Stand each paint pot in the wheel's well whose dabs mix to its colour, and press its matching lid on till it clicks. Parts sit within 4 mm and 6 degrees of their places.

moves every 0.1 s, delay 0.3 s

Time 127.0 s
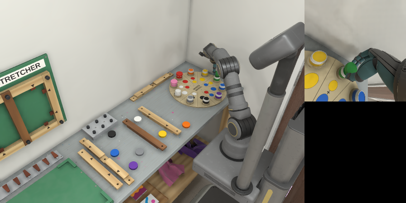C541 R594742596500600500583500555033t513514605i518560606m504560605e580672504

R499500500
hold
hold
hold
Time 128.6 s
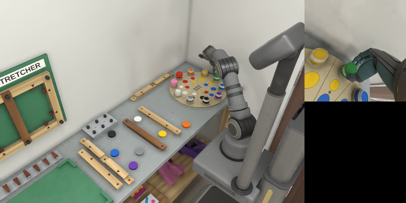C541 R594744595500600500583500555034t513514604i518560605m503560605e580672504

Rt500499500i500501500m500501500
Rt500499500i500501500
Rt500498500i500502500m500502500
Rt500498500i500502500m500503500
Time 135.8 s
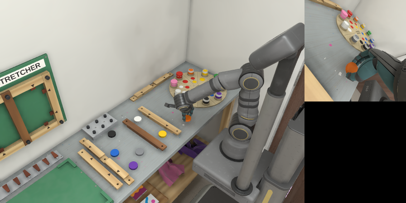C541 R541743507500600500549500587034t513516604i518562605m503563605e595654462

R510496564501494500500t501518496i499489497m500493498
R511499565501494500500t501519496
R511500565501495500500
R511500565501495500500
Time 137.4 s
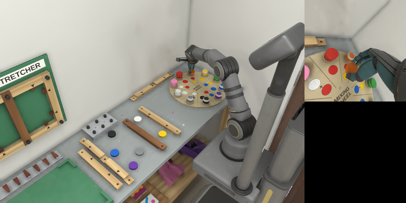C541 R553736598501600500525500597033t513516604i518561605m503562605e576672503

R500516509
R500508503t502513498i499493499m500495499
hold
R500501500
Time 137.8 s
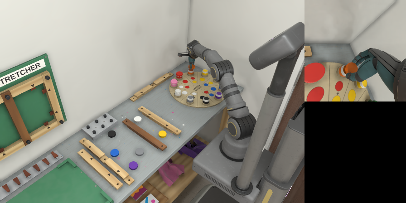C541 R555741612500600499520501598033t513516604i518561605m503562605e577682512

hold
hold
R499502500
R498504500
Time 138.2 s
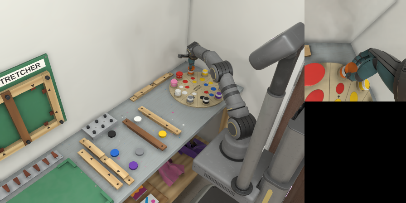C541 R555743612500600500520500598034t514516605i518561606m503562605e576683512

R499506500
R499506500t500513497
R500506500
R500505500t499512498
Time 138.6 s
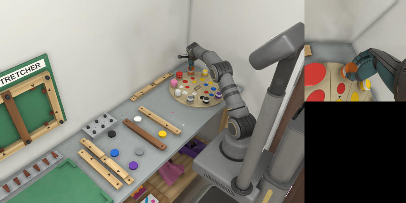C541 R554744612500600500520500598034t514516605i518561606m503562605e576683513

R500504500t500505499i500497499m500498499
Rt501500500i500501500m500501500
Rt501499500
Rt500499500i500502500m500502500
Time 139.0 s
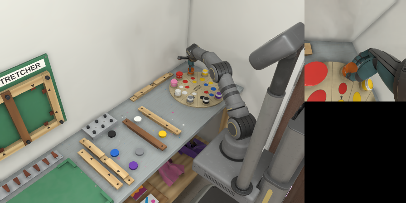C541 R555746612500600500520500598034t513515604i518561606m503562605e576683513

Rt500498500i500502500m500502500
Rt500496500i500504500m500504500
Rt500495500i500506500m500505500
Rt499497500m501504500
Ri500503500
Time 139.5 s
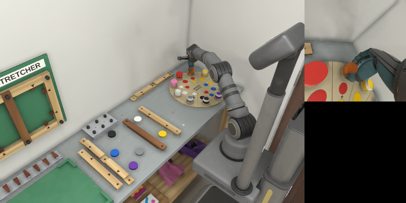C541 R554746612500600500520500598039t514513604i518564605m503565605e576683513

hold
hold
hold
hold
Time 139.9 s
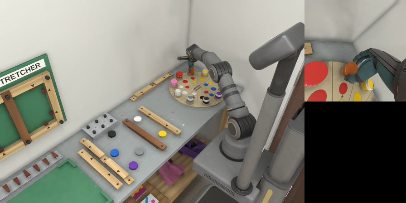C541 R555746612500600500520500598047t513509604i518570606m504569605e576683513

hold
R501499500
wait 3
R500493500
R499487498
R498487490
R497492482
R496498480
R497502483
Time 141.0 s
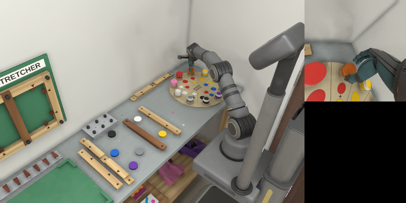C541 R554743611500600500520500598047t513509604i518570606m504569605e576682512

R498508489
R499513495
R500516499
R500519500
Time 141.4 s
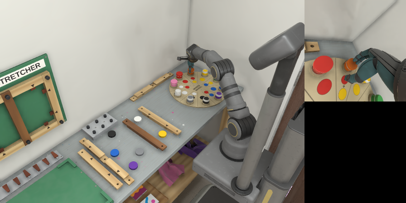C541 R553743605500600500520500598047t513509604i518570606m504569605e576676507

R500519500i500499500
hold
hold
hold
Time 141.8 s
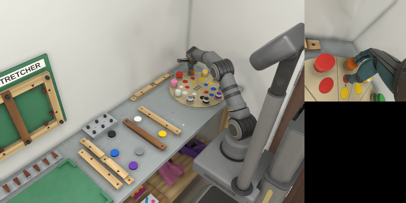C541 R554744605500600503520497598047t513509604i518569605m503568604e575676507

R500505499i500501501m500502502
R498492496495499500500
R493483482496496500500m500502502
R486477465498493500500t500497500i500503500m500504501
R480481449499491500500m500503500
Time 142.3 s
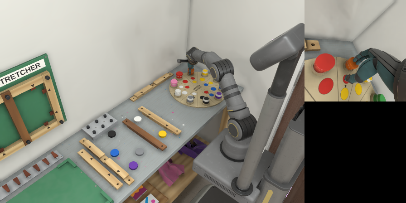C541 R553744605500600503520497598047t513509604i518569605m503569605e575676506

R477491441499490500500m500502499
R476497438499490500500i500501500m500500499
R476500437499490500500
R475500437499490500500
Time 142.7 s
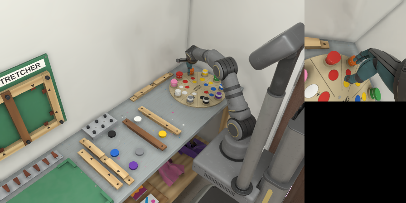C541 R549738592500600501512499599052t513507604i518572606m503573606e577666494

R475500437499490500500
R475500438499490500500
R475500438499490500500
R475500438499490500500
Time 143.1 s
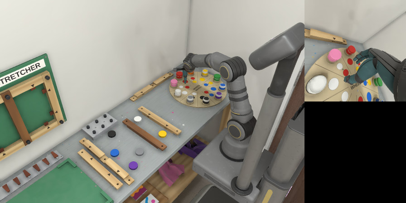C541 R541737569500600501499499600053t513506604i518572606m503572605e582658480

R475500437500490500500
R475500437500490500500
R476500438499490500500
R476500439499490499500
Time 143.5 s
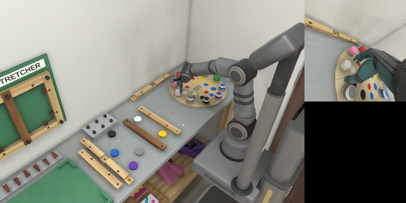C541 R532737546500600500487500599053t513506604i518572606m503572605e589655469

R476500439499490500500
R475500438499490500500
R476501438499490500500
R476502438499490500500
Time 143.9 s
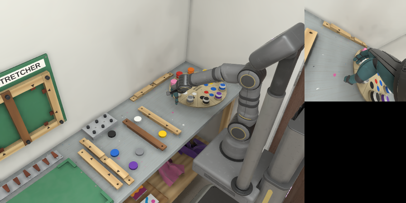C541 R524737523500600501474499597053t513506604i518572606m503572605e594654463

R476505439500490500500
R477514443500490500500
R479523450499490500500
R486530467499493500500
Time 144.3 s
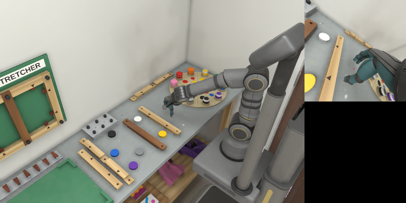C541 R516738500500600500463500593053t513506604i518572606m503572605e596654461

R494530484499496500500
R499521496
hold
hold
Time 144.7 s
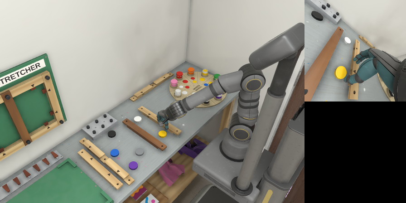C541 R510746483500600501453499588053t513506604i518572606m503572605e588655462

hold
hold
hold
R500499502
R500499503
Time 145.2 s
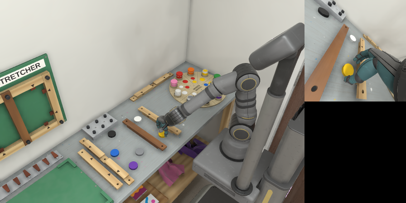C541 R510750482500600500452500588053t513506604i518572606m503572605e587655462

hold
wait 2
R500505502
R500510502
R500513502
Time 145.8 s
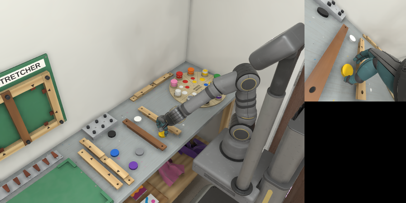C541 R510750483500600500452500588053t513506604i518572606m503572605e587655462

R500513501t500503500i500498500m500497500
R500510501t500505500i500496500m500495500
R500506501t500505500i500496500m500495500
Rt500505500i500495500m500495500
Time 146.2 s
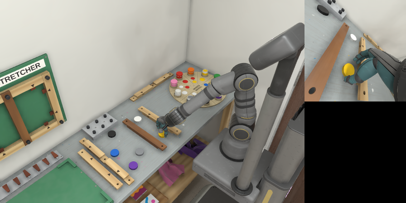C541 R510753483500600500452500588053t513506604i518572606m503572605e584655463

Rt500504500i500496500m500495500
R500500501t500504500i500495500m500495500
Rt500504500i500495500m500495500
Rt500504500i500494500m500495500
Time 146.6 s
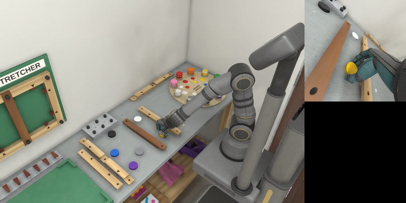C541 R509755483500600500452500588042t513512605i518567606m503566605e582656464

R501498501t500499500i500497500m500499500
R501488502500501500500t500507499i500496499m500498499
R503475505500502500500t501514497i500493498m500497498
R509463516500503500500t501520496i500490497m500495498
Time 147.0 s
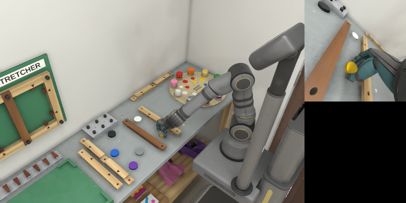C541 R509755483500600500452500588036t513514605i518563606m503562606e583656464

R517459529500504500500
R524465543500505500500t500512498i499492499
R529475551500505500500t501513498i499491499
R532485556500506500500t501515497i499490498m501494499
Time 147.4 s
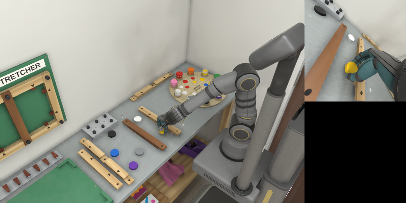C541 R511746487500600500455500589034t513516604i518562605m503562605e592654461

R533492558500506500500t501517497i499489498
R534496559500506499500t501518496i499488497m501493498
R534499560500505499500m500493498
R534500560500506500500
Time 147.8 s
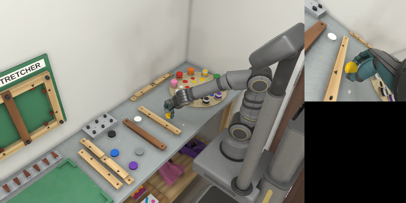C541 R521737505499600500461500592034t513515604i518562605m503562605e600654459

R533500559501506500500
R533500559501506500500
R534500559501505500500
R534500559500505500500
